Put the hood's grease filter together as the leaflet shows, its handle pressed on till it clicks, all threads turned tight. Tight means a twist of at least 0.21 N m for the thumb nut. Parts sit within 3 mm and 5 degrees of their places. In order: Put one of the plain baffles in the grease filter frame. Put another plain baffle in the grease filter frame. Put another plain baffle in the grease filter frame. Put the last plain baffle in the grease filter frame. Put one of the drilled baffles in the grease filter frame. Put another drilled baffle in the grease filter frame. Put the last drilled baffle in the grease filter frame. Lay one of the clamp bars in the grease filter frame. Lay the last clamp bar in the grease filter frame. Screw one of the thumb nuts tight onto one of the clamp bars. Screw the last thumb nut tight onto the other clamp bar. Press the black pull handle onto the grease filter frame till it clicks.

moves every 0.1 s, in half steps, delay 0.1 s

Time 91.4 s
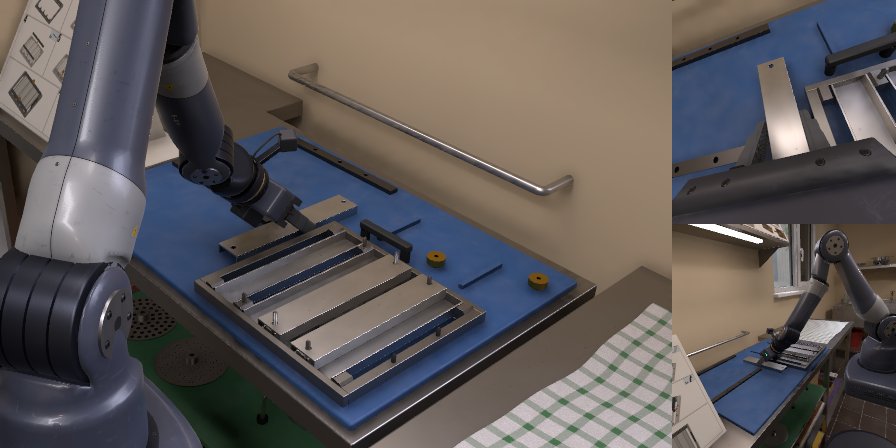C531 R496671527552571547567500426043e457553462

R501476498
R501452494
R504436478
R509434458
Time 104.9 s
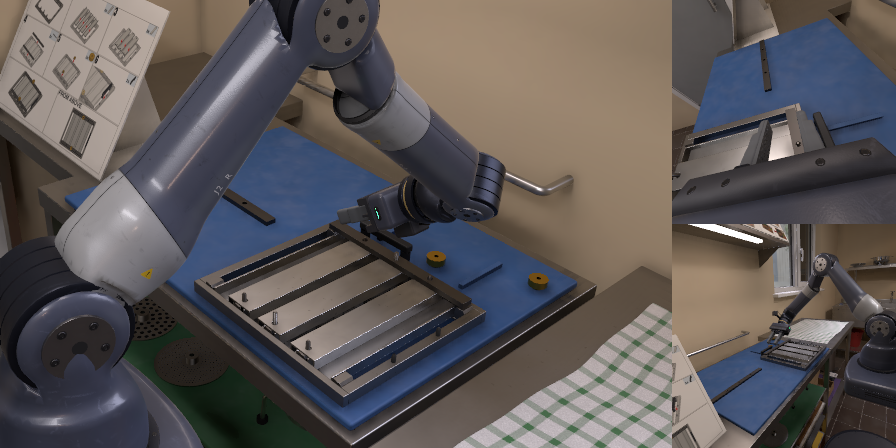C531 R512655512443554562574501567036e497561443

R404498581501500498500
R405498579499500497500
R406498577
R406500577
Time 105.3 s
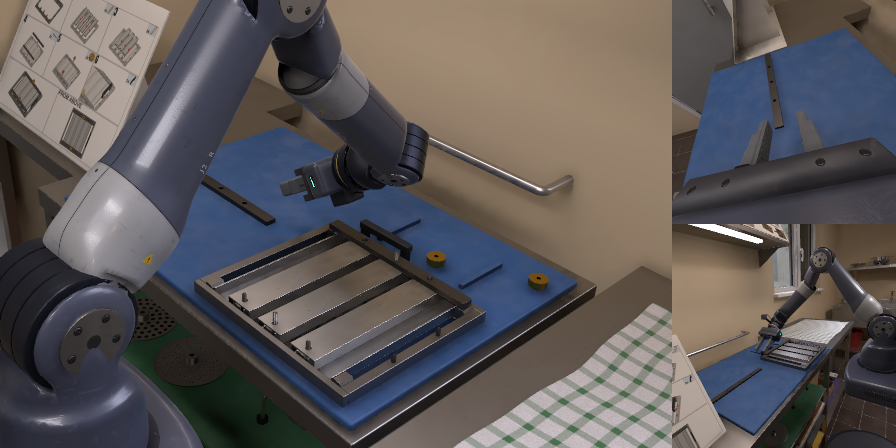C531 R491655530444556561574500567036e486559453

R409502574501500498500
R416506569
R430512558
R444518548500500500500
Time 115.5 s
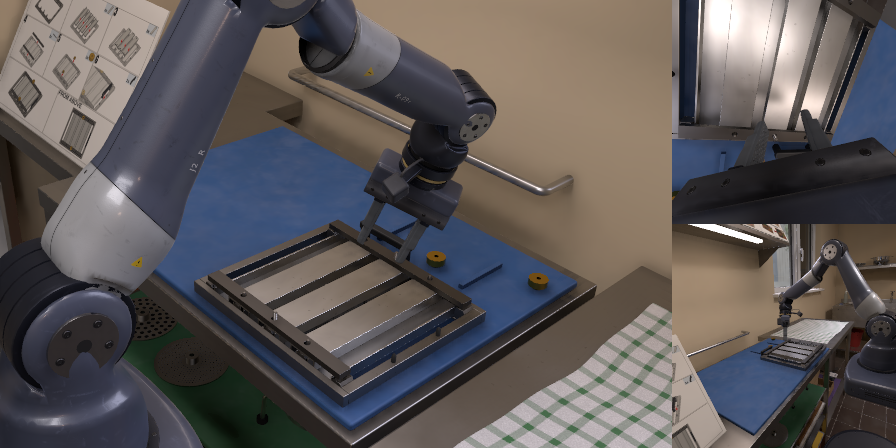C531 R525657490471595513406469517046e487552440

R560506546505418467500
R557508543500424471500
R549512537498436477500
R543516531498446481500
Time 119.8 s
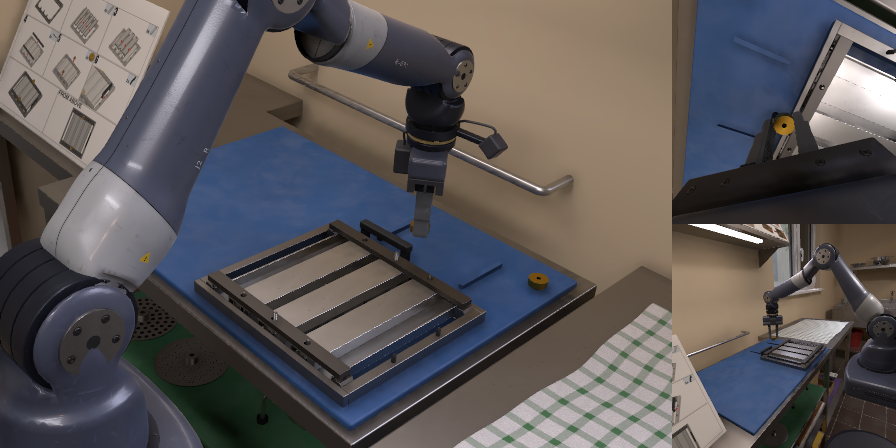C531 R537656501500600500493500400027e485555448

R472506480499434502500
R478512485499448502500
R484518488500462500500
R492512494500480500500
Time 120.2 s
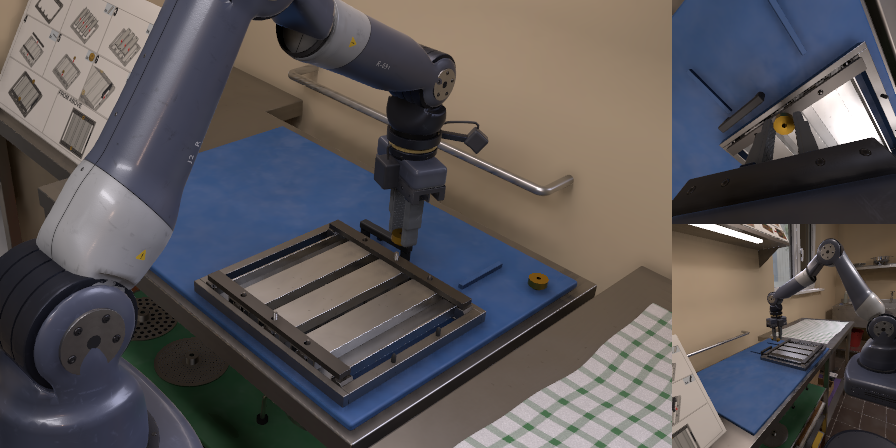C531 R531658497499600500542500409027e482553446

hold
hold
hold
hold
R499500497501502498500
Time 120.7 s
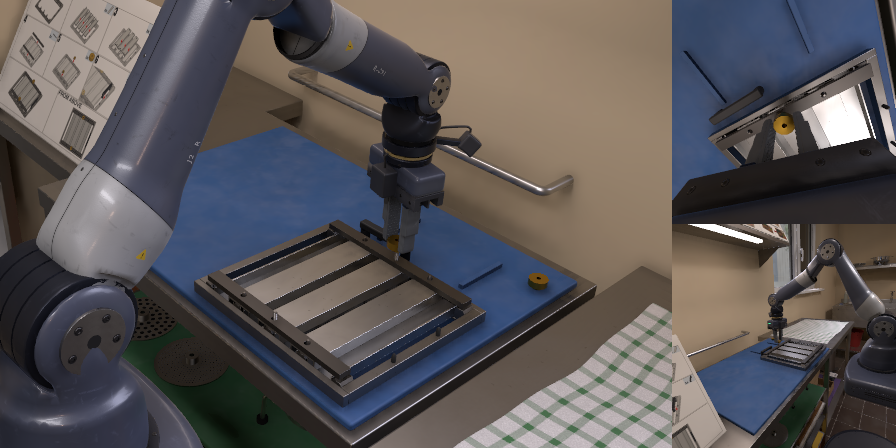C531 R530659496499600500550500413027e482553446

R501502498
R501504498
R499506497
R498506499
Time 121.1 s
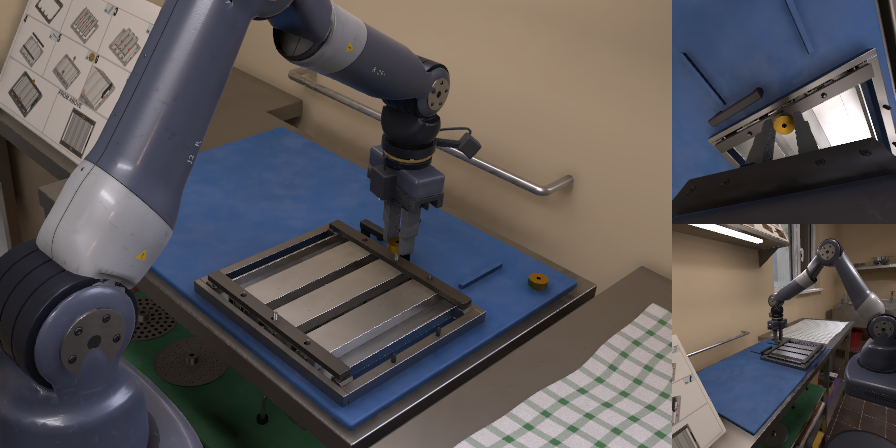C531 R530660496500600500549500413027e482553447

R498506499
R499506497
R499506497
R499506497
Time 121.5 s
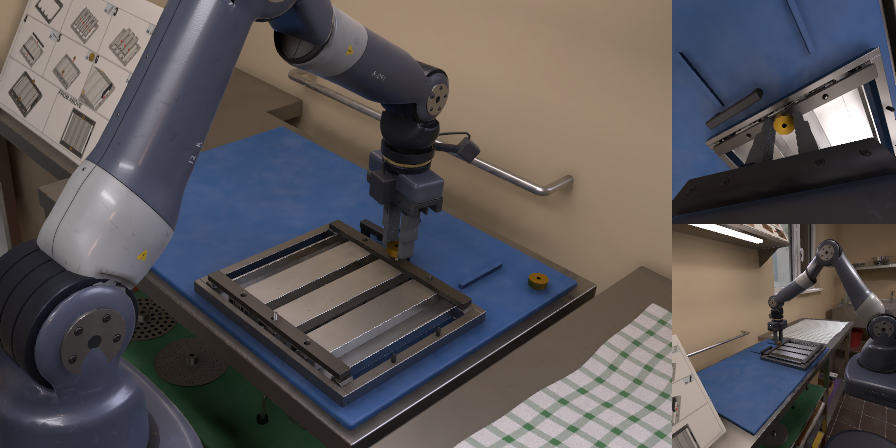C531 R530662497500600500549500413027e483553447

R499504497
R499498497
hold
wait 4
R496498498500548500500
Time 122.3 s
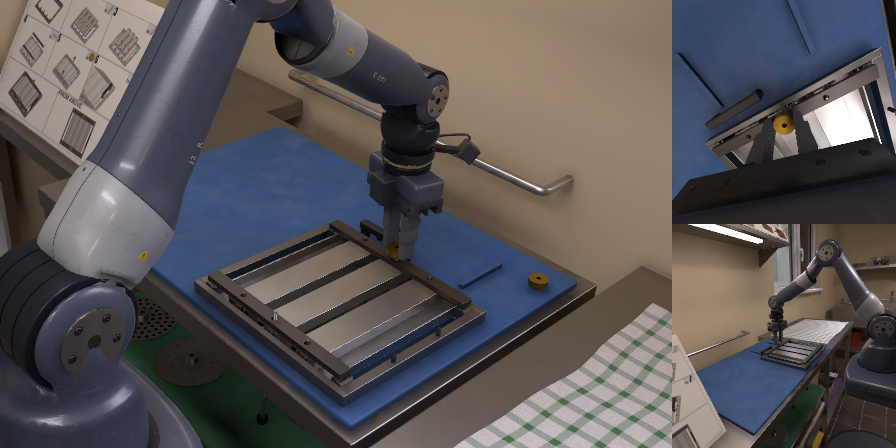C531 R530662497500600500549500413027e483553447

R496498498499598502500
R496498498501618503500
R496498498501620503500
R496498498500620500500
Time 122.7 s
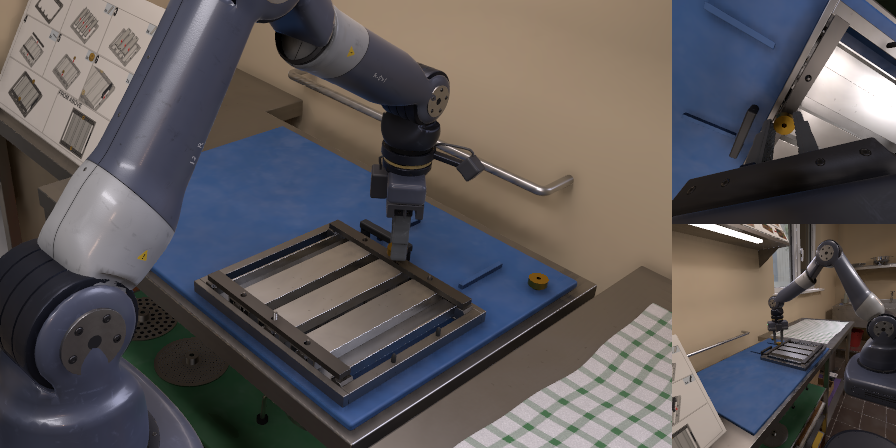C531 R530662496500600500483500401027e483553447

R496498498500620500500
R496500498500620500500
R496500500502618501500
R497500501501618503500
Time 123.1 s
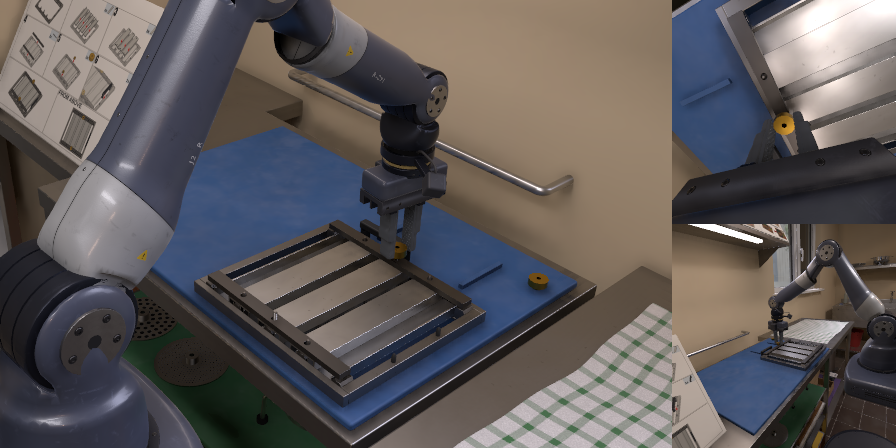C531 R530662496500600500413500451027e483553447

R497500501501618503500
R497500501500618500500
R497500501500620500500
R499500502502618501500
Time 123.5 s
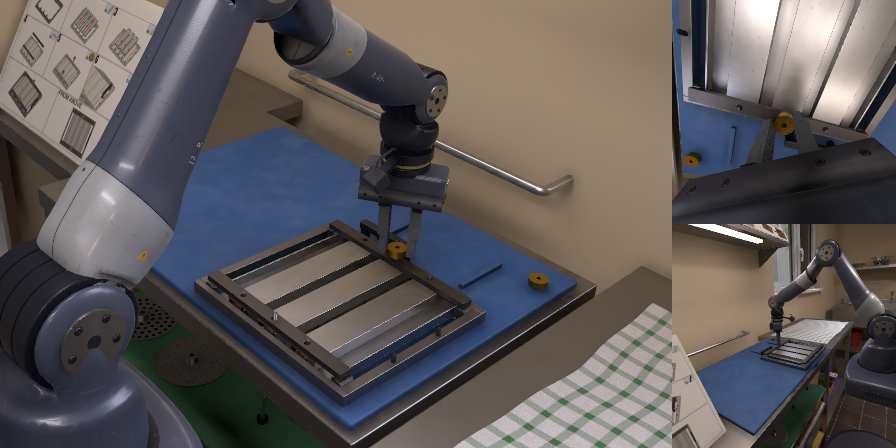C531 R530662496500600499407500536027e483553447

R500500500500618500500
R500500500500620500500
R500500500500620500500
R500500500500620500500
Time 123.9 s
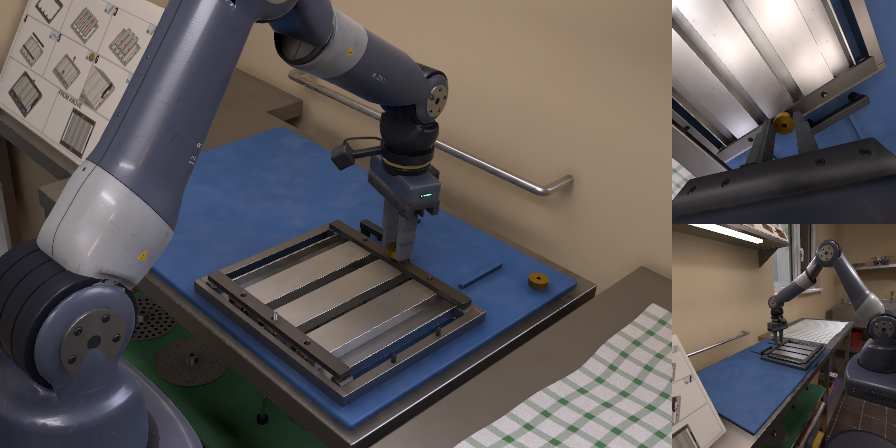C531 R530662496499600499468500595027e483554447

R501500498500620500500
R501500498500618500500
R501500498500618500500
R499500497500620500500
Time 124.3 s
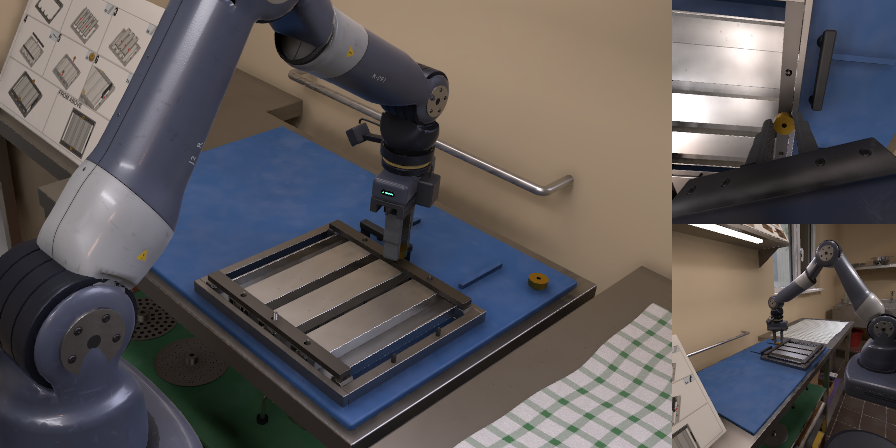C531 R530662497499600500554501584027e483554447

R499500497500618500500
R499500497500620500500
R499500497499618502500
R499500497499618502500
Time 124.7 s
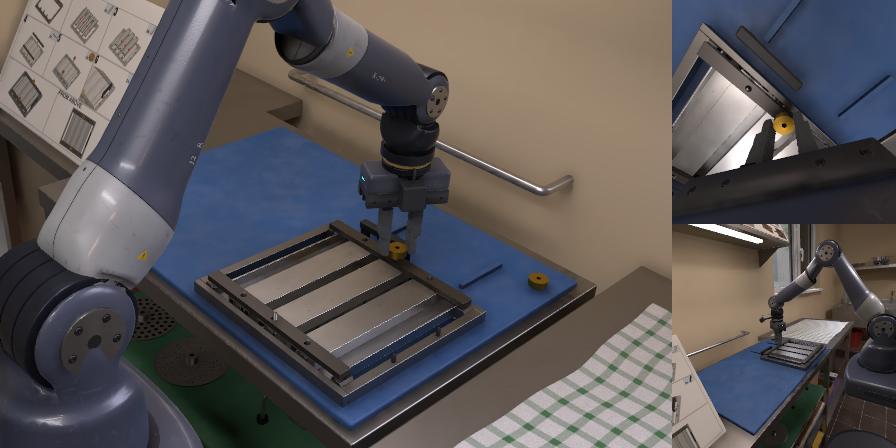C531 R530662497500600500599500511027e483554447

R497500496500608500510
R497500496500568500508
hold
hold
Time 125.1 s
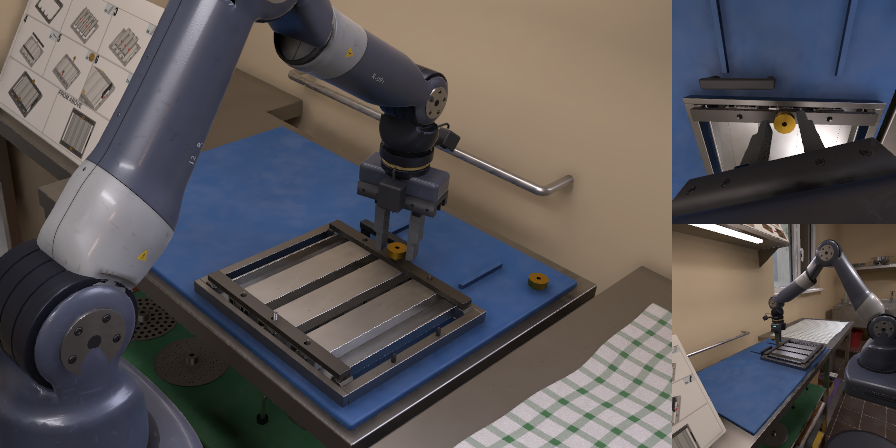C531 R530663496500600500587500450035e483553447

hold
R501498498500500500500
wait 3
R499498497500450500500
R499498497500402500500
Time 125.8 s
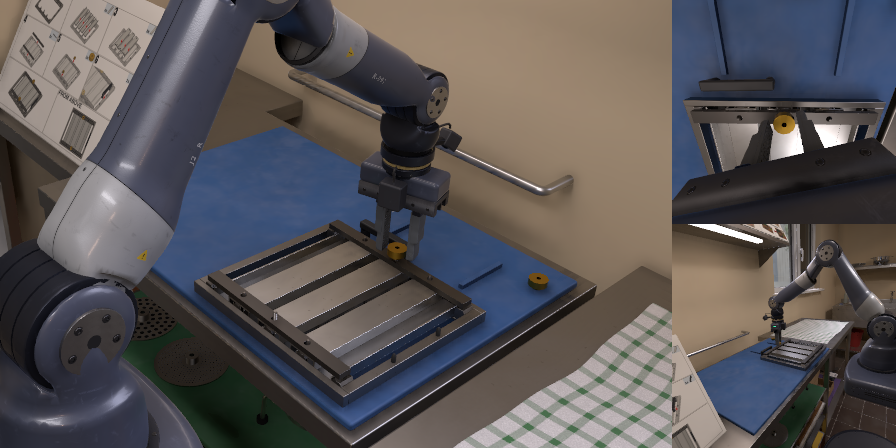C531 R530663496500600500586500450035e483554447

R498498499500384500500
R498500499500382500500
R499500497500380500500
R499498497500382500500
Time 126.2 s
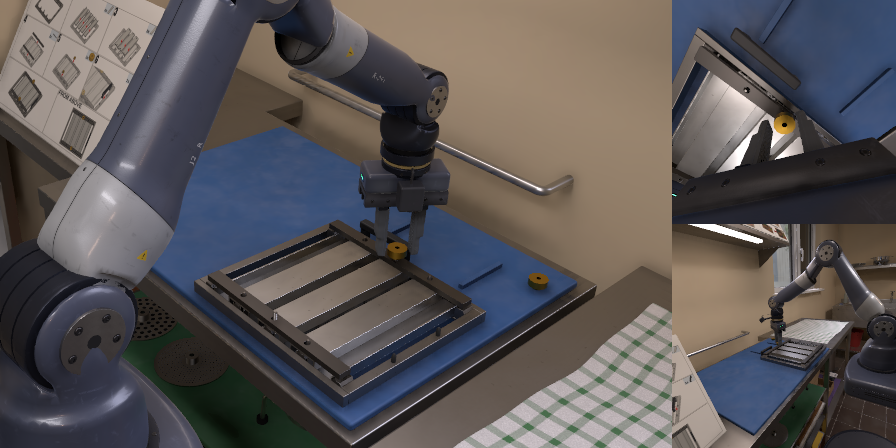C531 R530663497500600500596501527035e483554447

R499498497500380500500
R499498497502382501500
R499498497502382501500
R501498498500382500500
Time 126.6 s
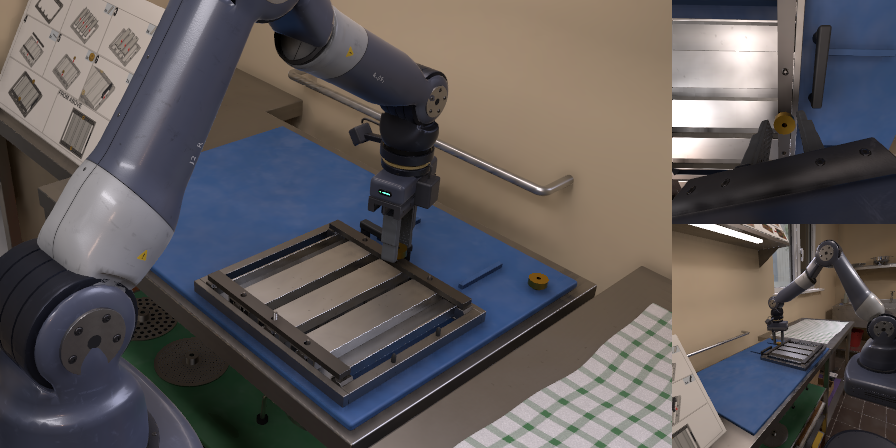C531 R530662496499600500530500596035e483554447

R500500500500382500500
R498500499500382500500
R499498497500382500500
R499498497500384500500
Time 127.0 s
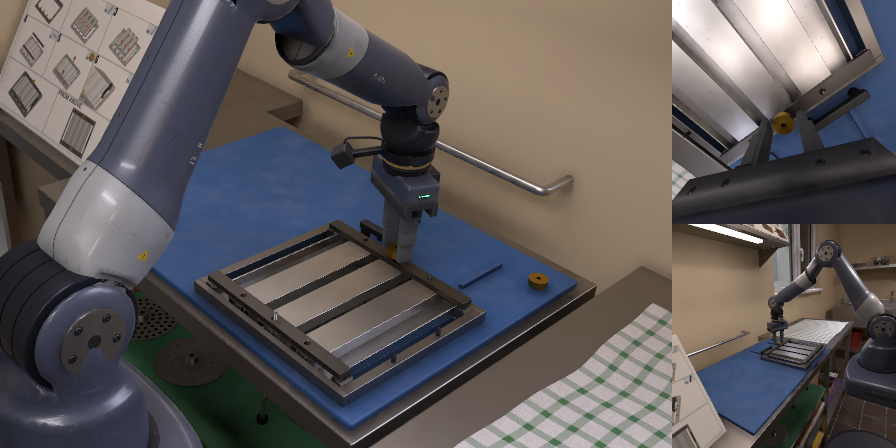C531 R530663496499600499454500589035e483554448

R501498498502382501500
R499500497502382501500
R499500497501382498500
R498498499501380498500
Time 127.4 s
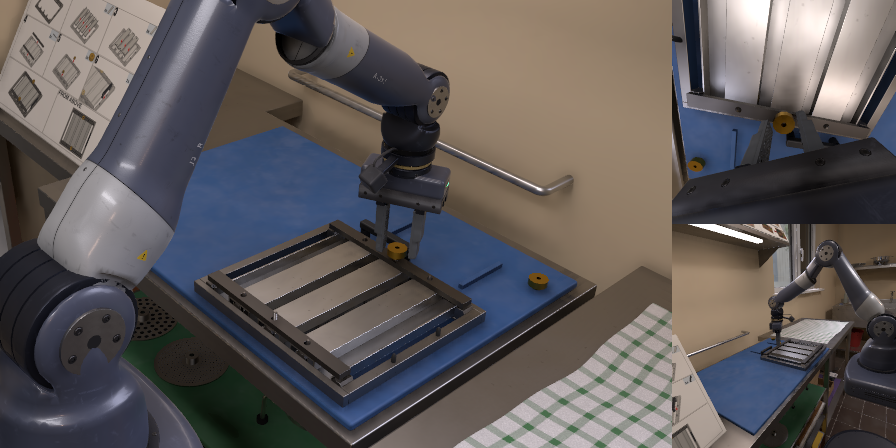C531 R530663496499600500402499522035e483554447

R500498500500380500500
R501498498500382500500
R499498497500380500500
R499498497501382498500
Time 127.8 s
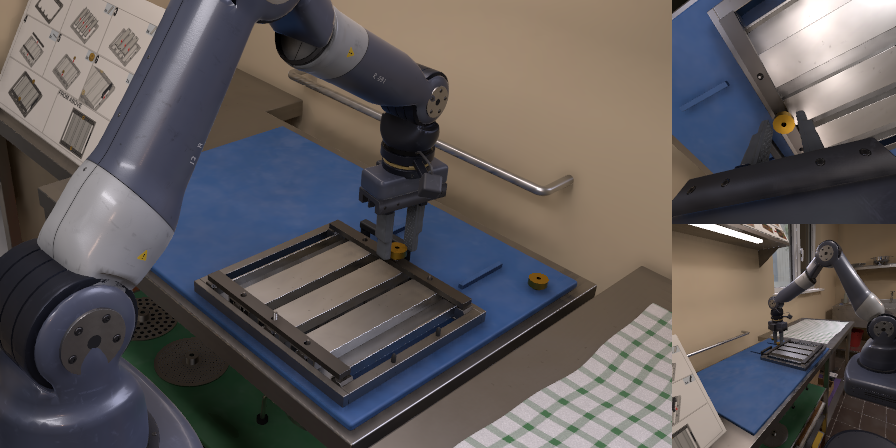C531 R530663496500600500422499437035e483554447

R498500499503384499500
R498498499502380501500
R501498498500382500500
R501498498500392500481
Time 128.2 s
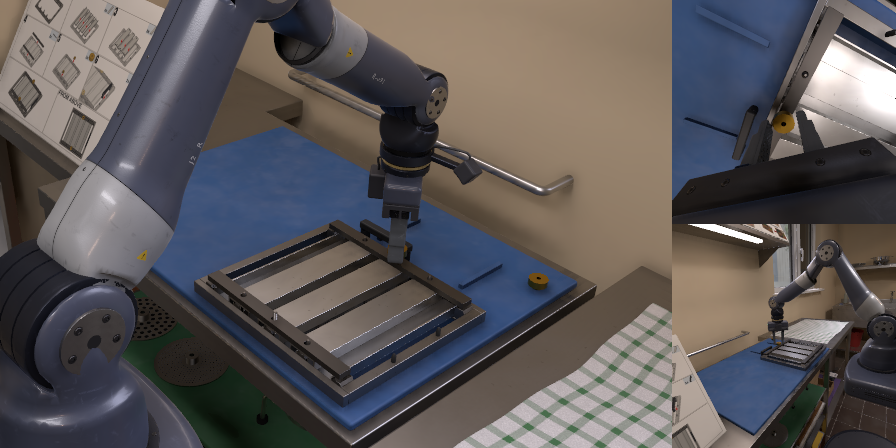C531 R530663497499600500499500400035e483554447

R499500497500430500500
hold
hold
R498500499500500500500
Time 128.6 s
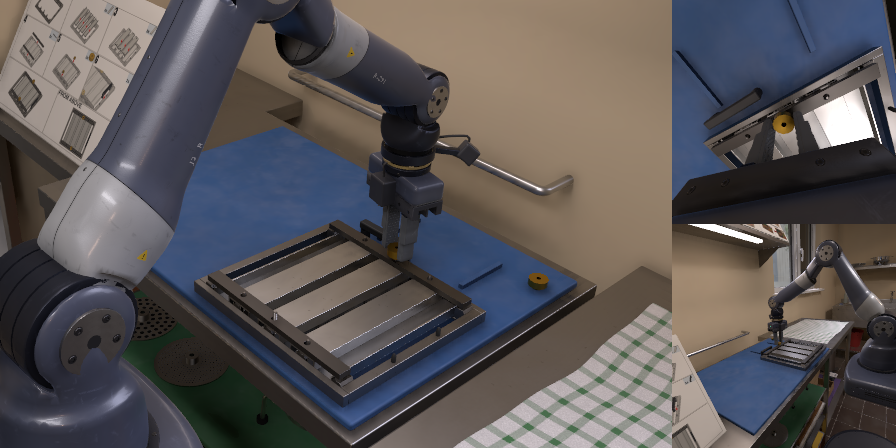C531 R530662496499600500550500413027e483554447

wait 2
R498500499500550500500
R498500499500598500500
R498500499500616500500
R499500497500618500500
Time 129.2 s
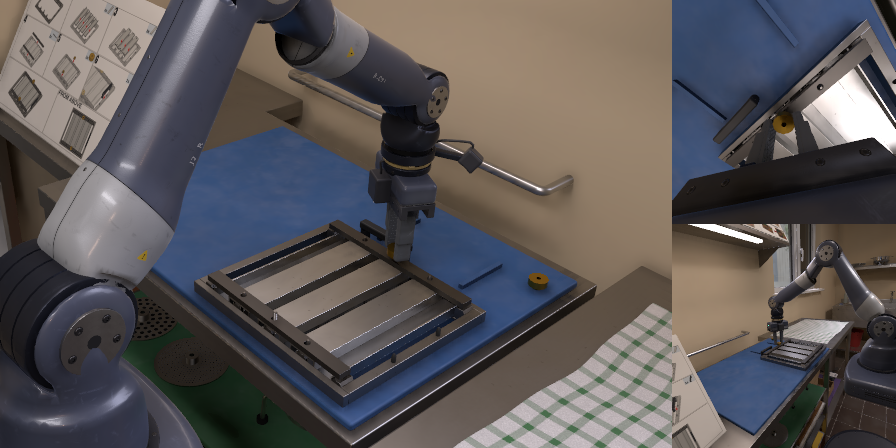C531 R530662496499600500516500401027e483554447

R499500497500620500500
R499500497500620500500
R499500497500618500500
R499500497500618500500
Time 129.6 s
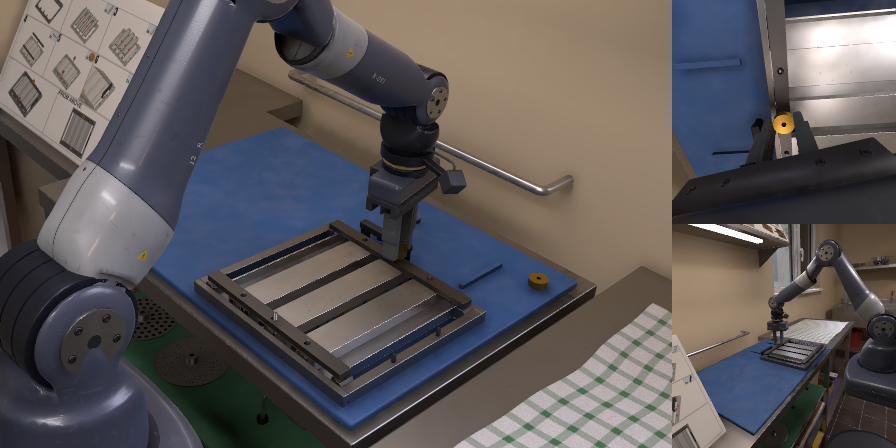C531 R530663496500600500434500425027e483553447

R499500497499618502500
R499500497499620502500
R499500497500618500500
R499500497499616502500
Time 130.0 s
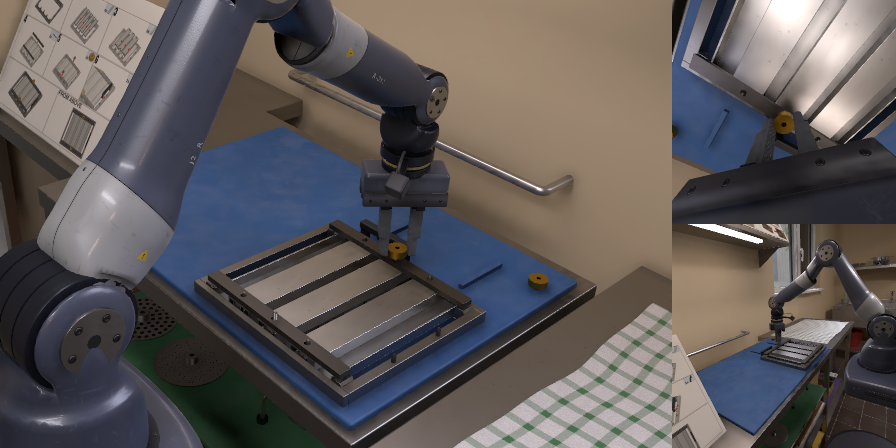C531 R530663496500600500400500504027e483554447

R499500497499618502500
R499500497500620500500
R498500499500620500500
R496500498499618502500
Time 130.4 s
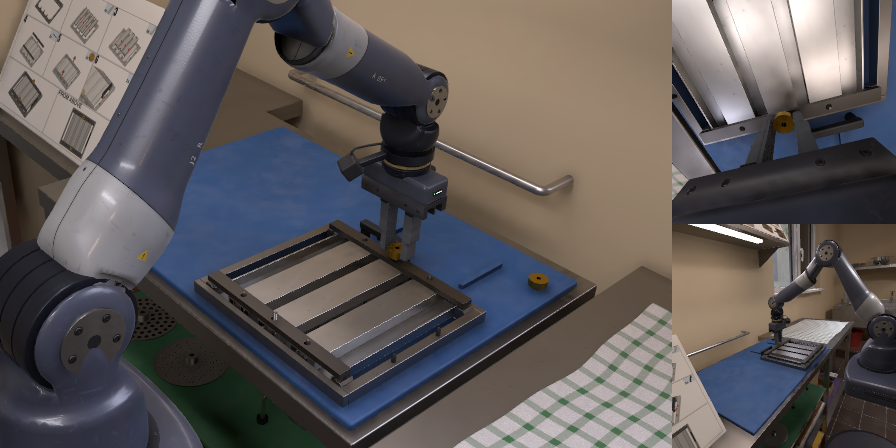C531 R530663496500600500440500580027e483554447

R496500498500616500500
R496500498500618500500
R498500499499620502500
R498500499499618502500
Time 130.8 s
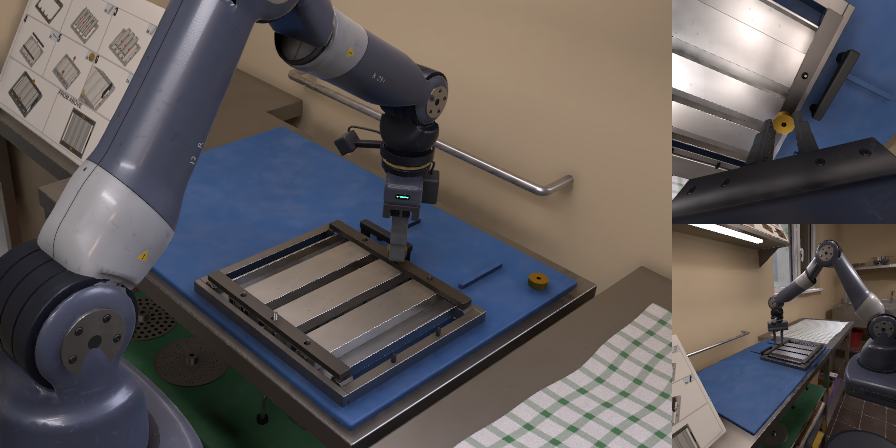C531 R530663496500600500523500597027e483554447

R498500499500618500500
R498500499500618500500
R498500499500618500500
R498500499500618500500
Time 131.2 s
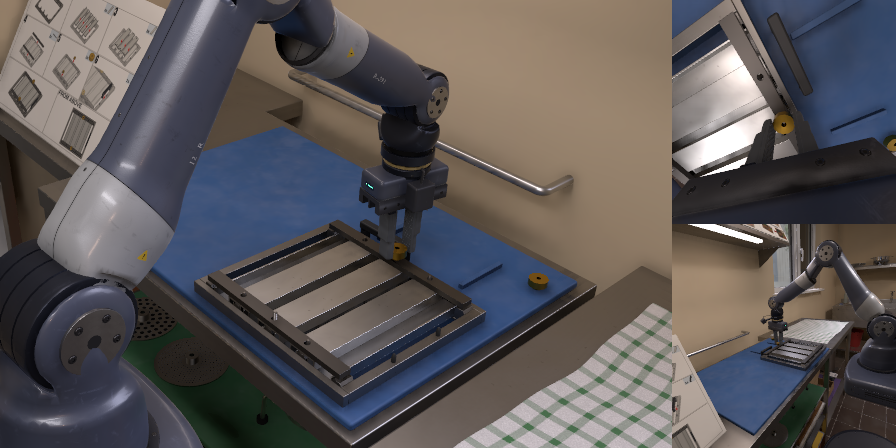C531 R530663496500600500590501543027e483554448

R498500499500618500500
R498500499500610500510
R498500499500570500508
hold
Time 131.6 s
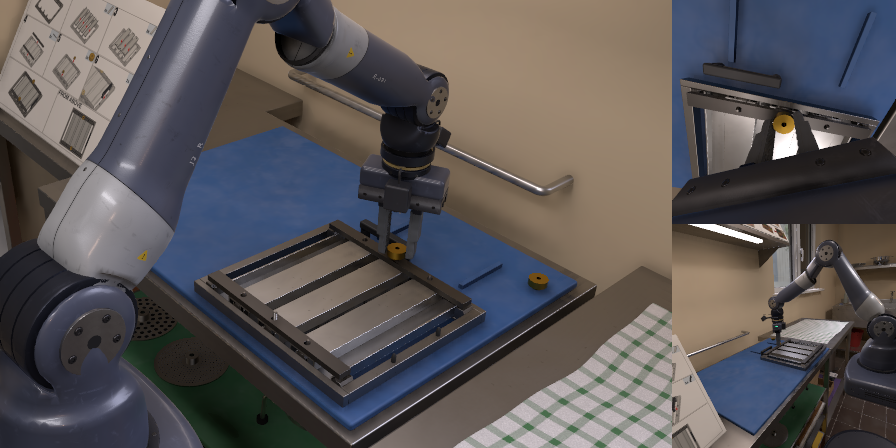C531 R530663496500600500592500460032e483554447

R499498497500504500500
hold
hold
R501498498500450500500
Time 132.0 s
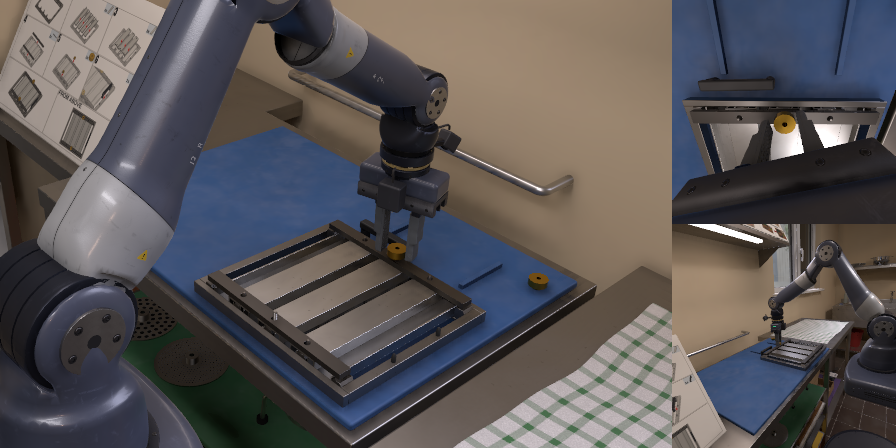C531 R530663496499600500586500449035e483554448

R501498498502400501500
R499500497502382501500
R499500497500382500500
R498498499501380498500
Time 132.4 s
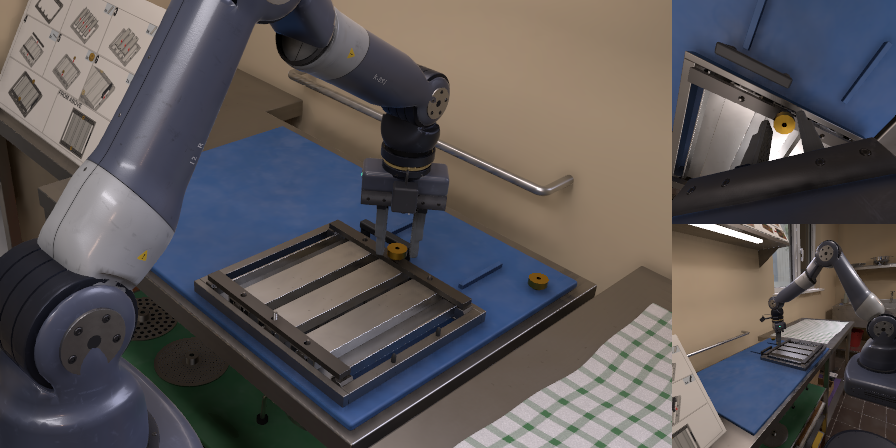C531 R530663496499600500600501504035e483554447

R500498500500382500500
R499498497500382500500
R499498497502382501500
R499498497502382501500
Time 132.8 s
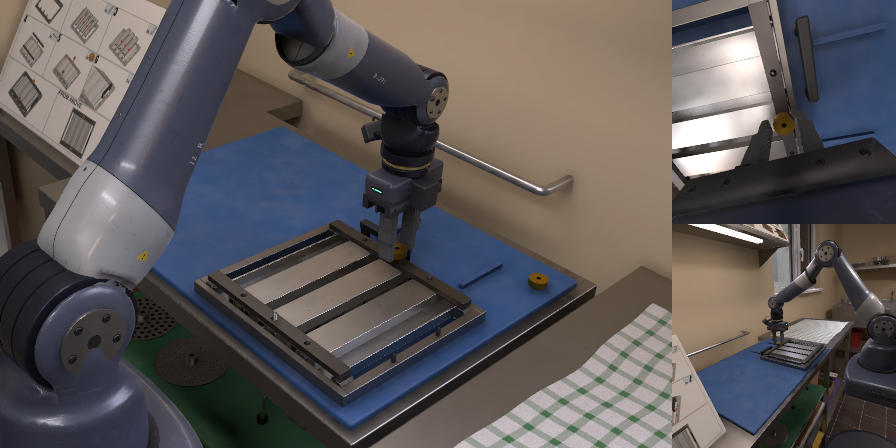C531 R530663496500600499559501580035e483554448

R501500498500382500500
R501500498500382500500
R498498499500382500500
R498498499501382498500
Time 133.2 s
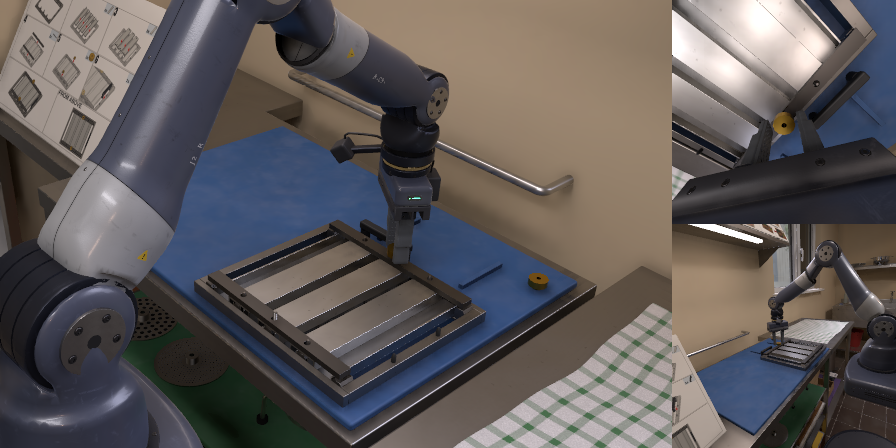C531 R530663496499600499475500597035e483554448

R499498497501382498500
R499498497500382500500
R501498498500382500500
R500500500500380500500
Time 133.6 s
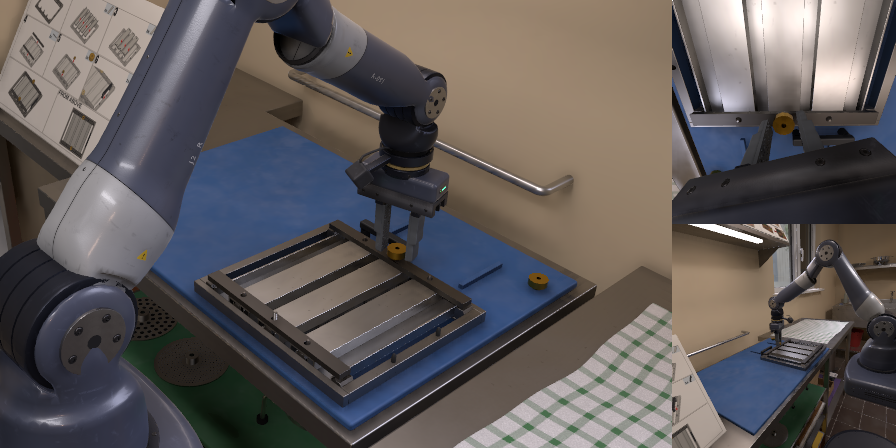C531 R530663496500600500410500543035e483554447

R499500497500382500500
R499498497500382500500
R499498497500382500500
R500498500502380501500
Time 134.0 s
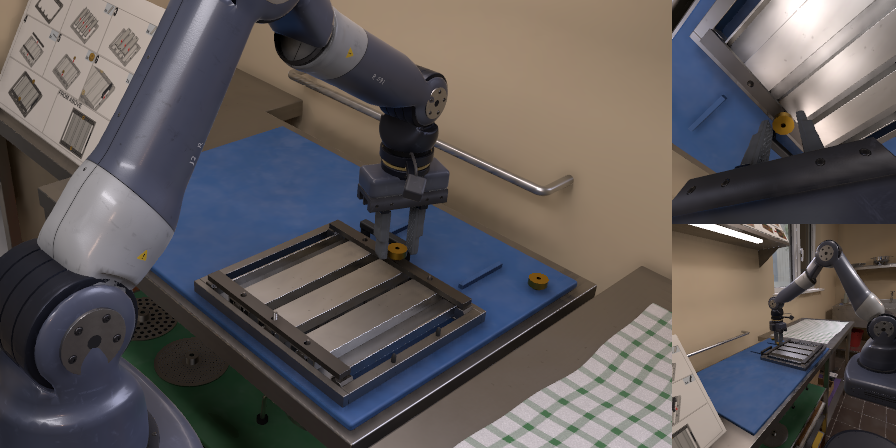C531 R530663496500600500410500457035e483554447

R500498500502382501500
R499498497501382498500
R499500497501382498500
R499500497500382500500
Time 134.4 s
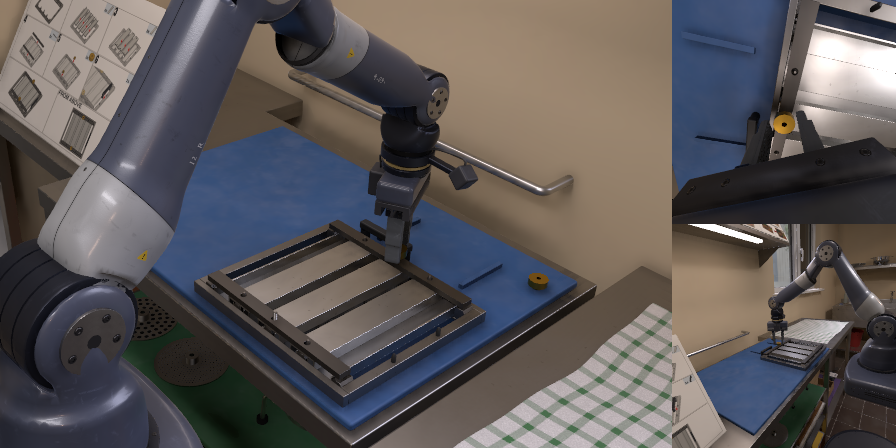C531 R530663496500600500477500403035e483554447

R501498498500390500481
R499498497500430500500
R499498497500474500500
hold
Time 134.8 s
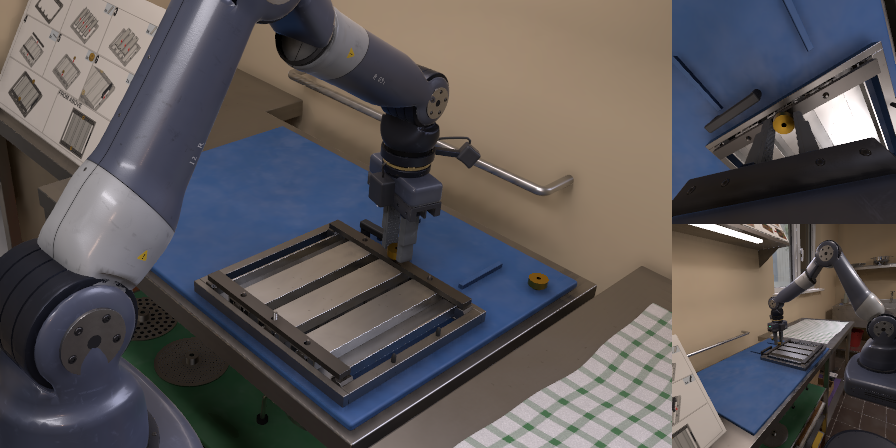C531 R530663496499600500548500412027e483554448

hold
hold
R498498499500550500500
R498498499500598500500
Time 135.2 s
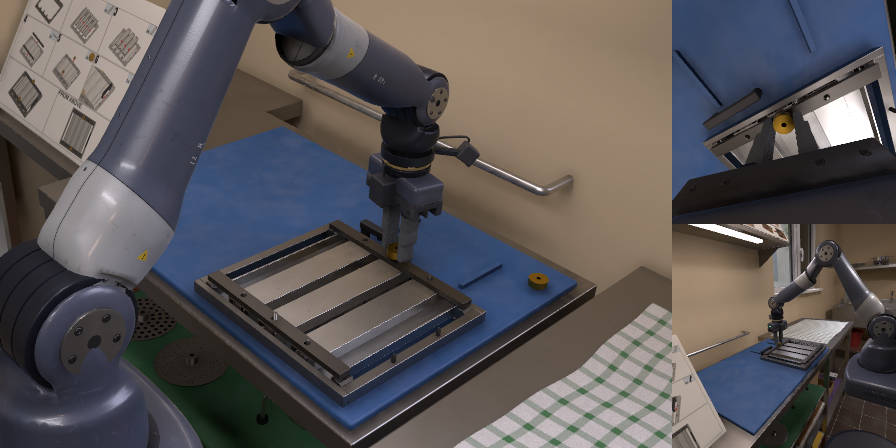C531 R530663496499600500547500412027e483554448

R498498499500618500500
R498498499500618500500
R499498497500618500500
R499498497500618500500
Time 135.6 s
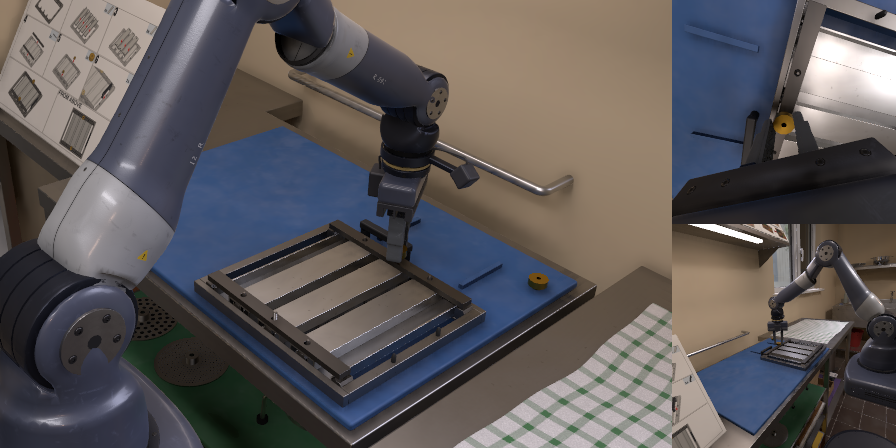C531 R530663496500600500462500408027e483554447

R499498497500618500500
R499498497500618500500
R499498497500620500500
R499498497500618500500
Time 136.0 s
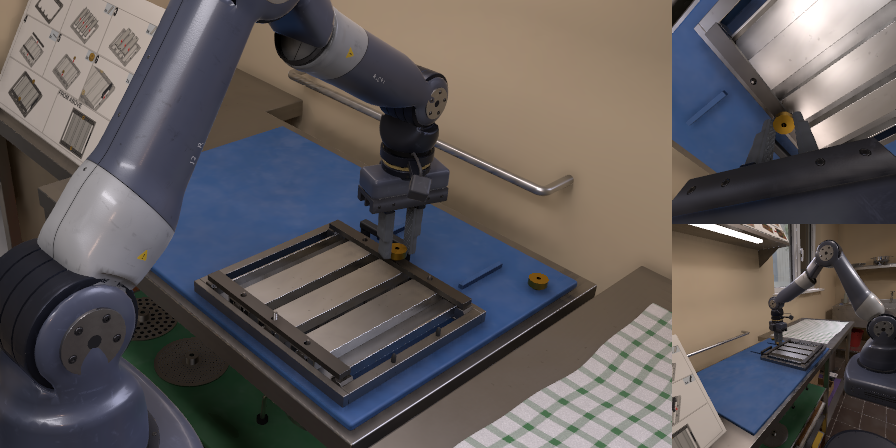C531 R530663496500600500402500482027e483554447

R499500497499616502500
R499500497499618502500
R499500497500618500500
R499500497500620500500
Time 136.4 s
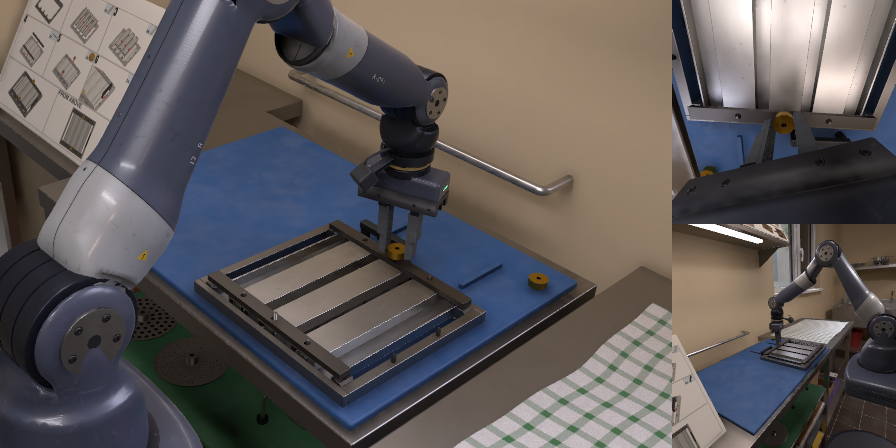C531 R530663496500600500417500555027e483554448

R498500499500618500500
R498500499500620500500
R498500499500620500500
R498500499500620500500
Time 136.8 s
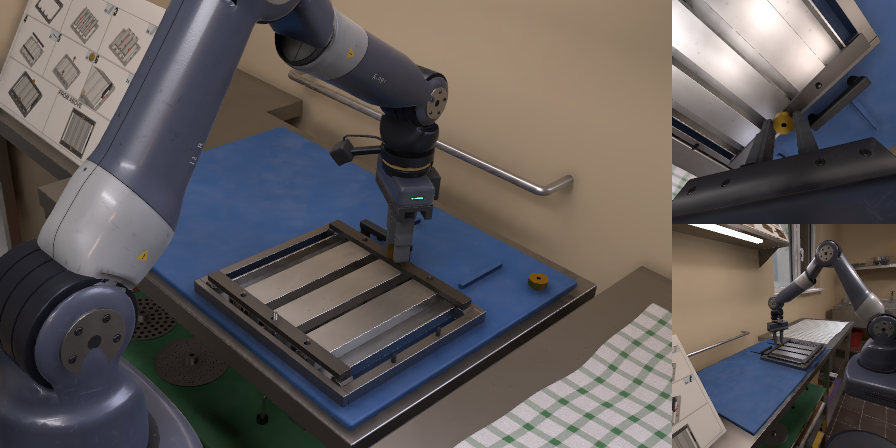C531 R530663496500600500490500600027e483554448

R498500499500618500500
R498500499500618500500
R498500499500618500500
R498500499502618501500
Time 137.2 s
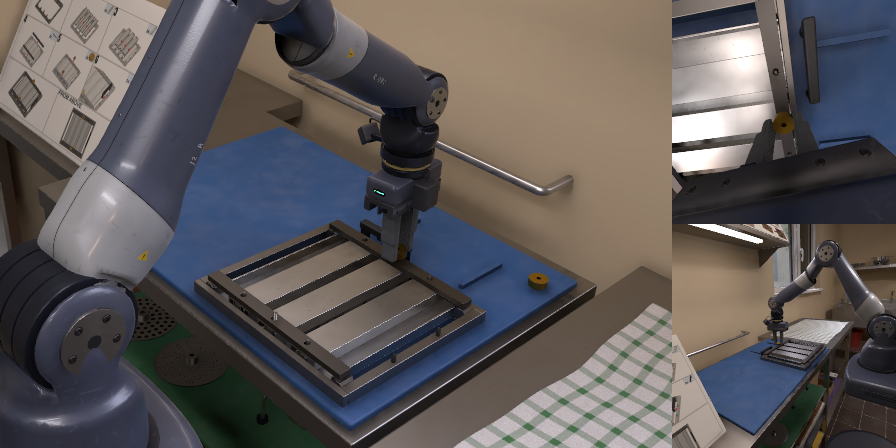C531 R530663496500600499571500570027e483554448

R498500499502618501500
R498500499500618500500
R498500499499620502500
R498500499500610500510
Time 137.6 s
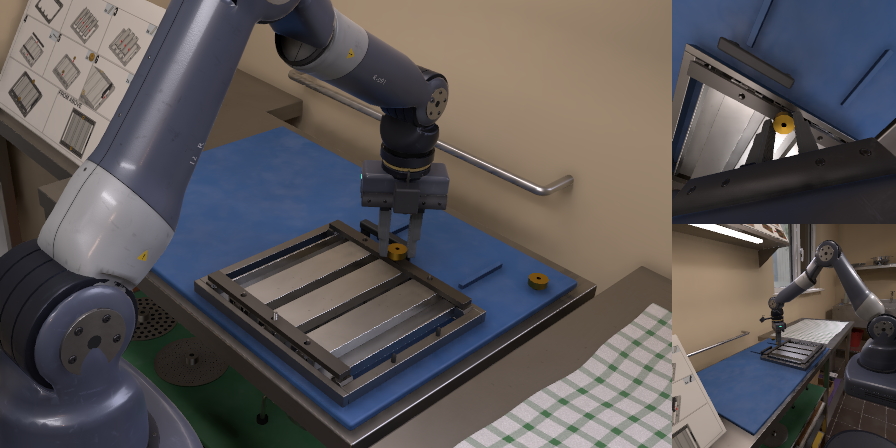C531 R530663496500600500598500479027e483554448

R498500499500570500508
hold
hold
R499498497502500501500
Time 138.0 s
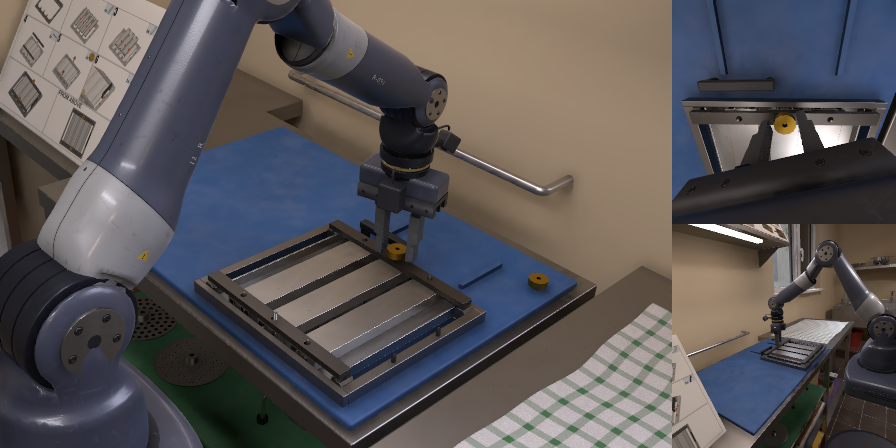C531 R530663497500600500586500450035e483554448

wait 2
R501498498
hold
R501498498500492500500
R499498497500450500500
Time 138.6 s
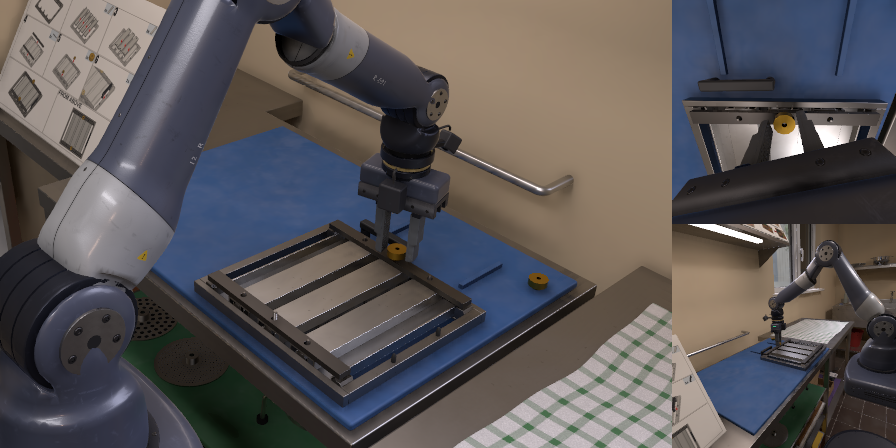C531 R530663496499600500586501450035e483554447

R499498497500406500500
R498500499500386500500
R498500499500384500500
R499498497501380498500
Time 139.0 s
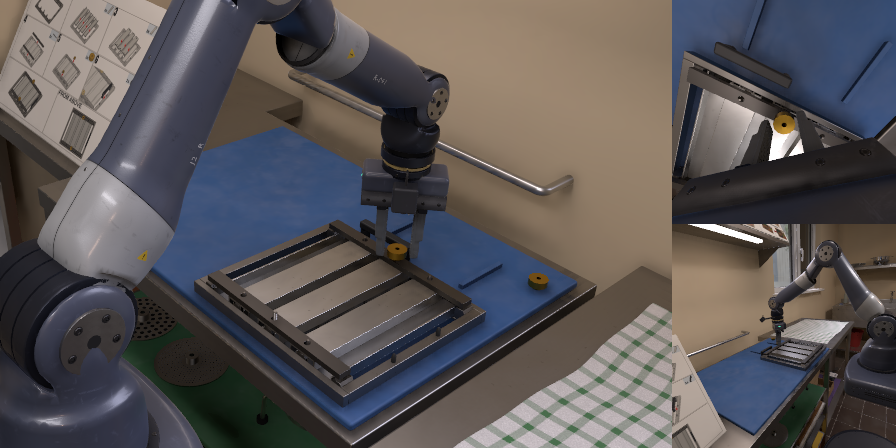C531 R530663496499600500600501504035e483554448

R499498497503380499500
R499498497500382500500
R501498498500384500500
R500498500500382500500
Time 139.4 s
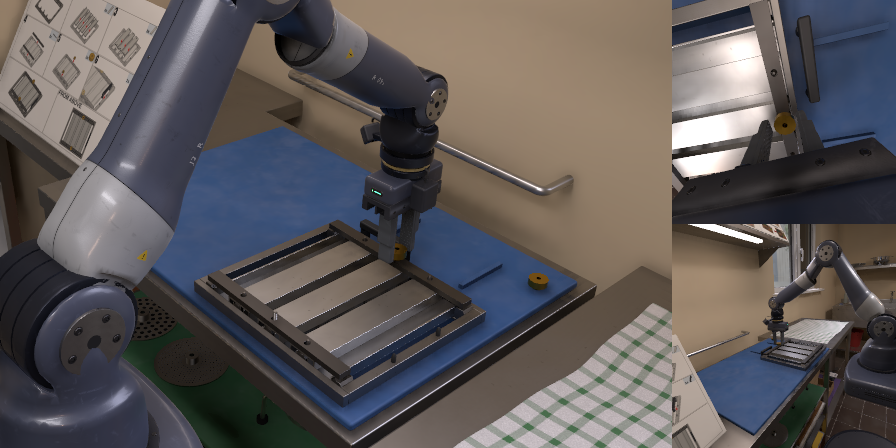C531 R530663496500600500559500581035e483554448

R499500497500380500500
R499500497500380500500
R499498497500382500500
R500498500500380500500
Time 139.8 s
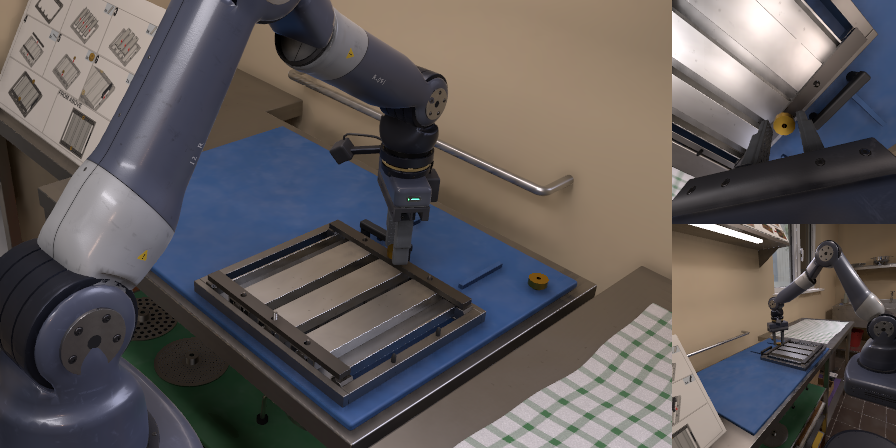C531 R530663496500600499475500597035e483554448

R498498499500382500500
R499500497500382500500
R499498497502382501500
R501498498502382501500
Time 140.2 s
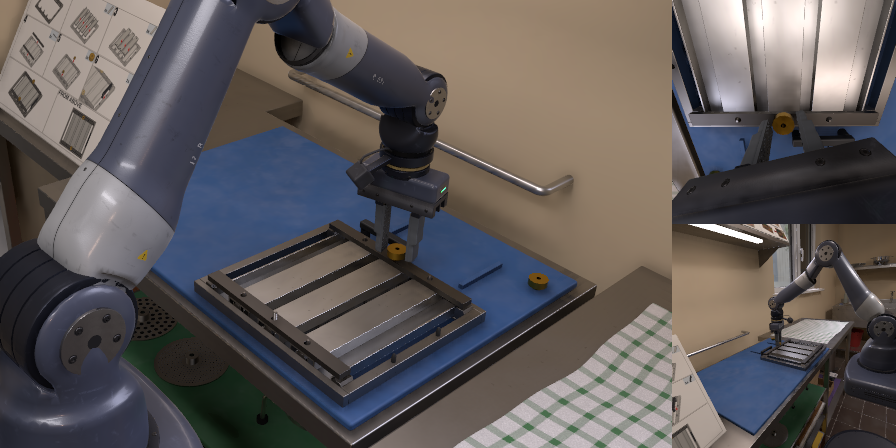C531 R530663496500600499409500542035e483554448

R501498498500380500500
R499500497501382498500
R498500499501380498500
R498498499500382500500
